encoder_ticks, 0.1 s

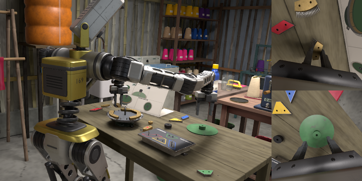R joints 69 53 -61 54 -107 92 -37, 521 -480 99, 0 0 -100, 58 -82 0, 66. L joints 87 18 -106 77 -89 73 -76, 497 71 55, 0 0 -100, 70 -71 0, 25. Torso joints 411. Base. Camera -916 -807 534, 86 46 -22, 48 -87 6
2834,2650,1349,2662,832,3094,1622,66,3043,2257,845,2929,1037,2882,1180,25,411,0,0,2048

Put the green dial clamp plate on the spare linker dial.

2811,2639,1341,2644,833,3060,1565,66,3088,2270,861,3043,1047,2916,1274,0,411,0,0,2048
